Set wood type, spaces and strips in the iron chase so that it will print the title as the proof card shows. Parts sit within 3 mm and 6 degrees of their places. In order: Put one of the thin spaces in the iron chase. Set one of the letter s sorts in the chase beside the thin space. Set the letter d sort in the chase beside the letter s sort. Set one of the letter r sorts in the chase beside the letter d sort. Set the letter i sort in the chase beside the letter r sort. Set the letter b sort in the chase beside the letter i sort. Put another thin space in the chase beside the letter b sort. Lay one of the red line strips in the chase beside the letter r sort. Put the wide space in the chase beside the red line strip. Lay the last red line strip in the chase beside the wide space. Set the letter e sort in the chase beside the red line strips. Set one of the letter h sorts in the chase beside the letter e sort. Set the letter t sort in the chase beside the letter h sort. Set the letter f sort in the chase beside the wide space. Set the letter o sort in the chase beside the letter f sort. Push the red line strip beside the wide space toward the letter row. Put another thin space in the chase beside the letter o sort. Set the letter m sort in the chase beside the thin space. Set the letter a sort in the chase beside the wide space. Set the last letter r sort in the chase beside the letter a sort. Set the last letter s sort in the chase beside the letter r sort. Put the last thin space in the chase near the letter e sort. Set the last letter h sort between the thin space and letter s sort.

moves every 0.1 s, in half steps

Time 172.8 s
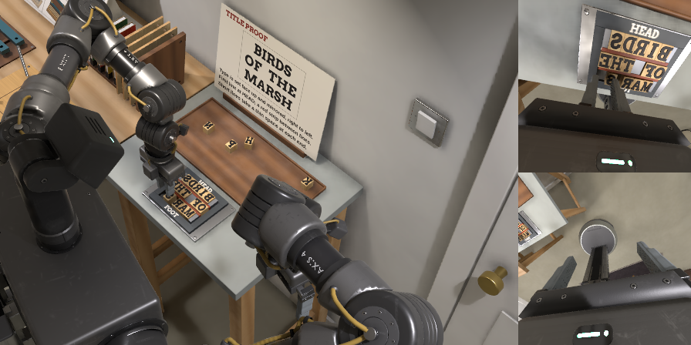C552 R515776402500600500551500414110e543701345 L450865519500600500569500428023e410765555

L476508523
L490508512
L496508503
L502516500
L502526498
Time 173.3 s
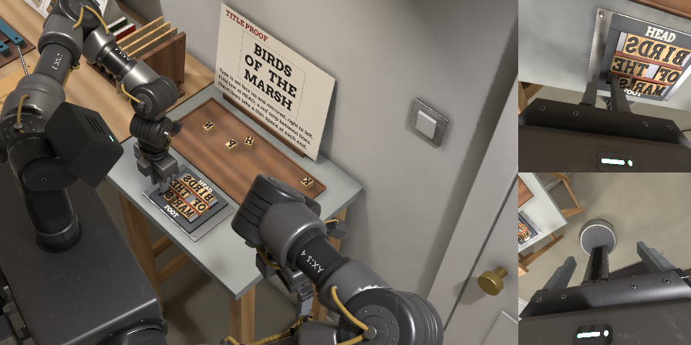C552 R515776402500600500551500414110e543701345 L446867522500600500569500428023e406765555

L503524495
L505512493
L508502490
L510500490
L510500490
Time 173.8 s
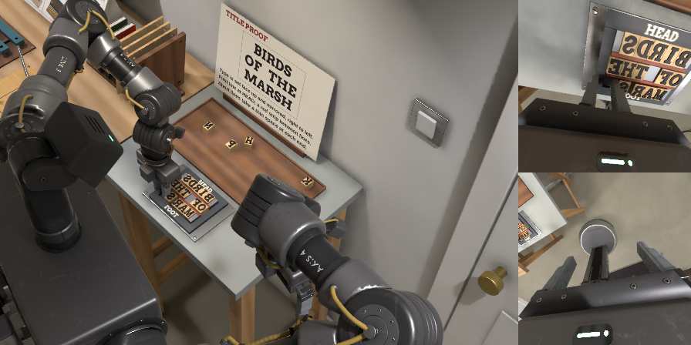C552 R515776402500600500551500414110e543701345 L447870521500600500569500428023e409767555

L508500490
L505498493
L503500495
hold
hold
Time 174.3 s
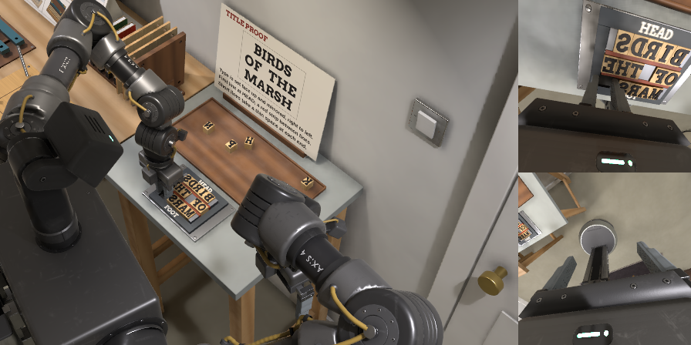C552 R515776402500600500551500414110e543701345 L448870519500600500569500428022e411768554

hold
L498498502
L495498507
L495496505
L496490503
L498476500
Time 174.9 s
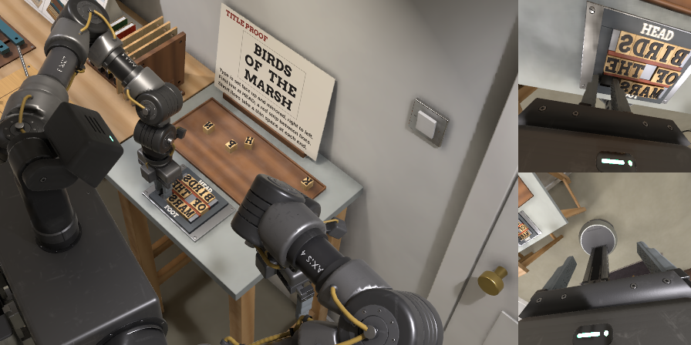C552 R515776402500600500551500414110e543701345 L448869520500600500569500428023e409767555

L499462506
L501460528
L502468558500500500494
L503484595500502500500e456476502
L503494619500504500500
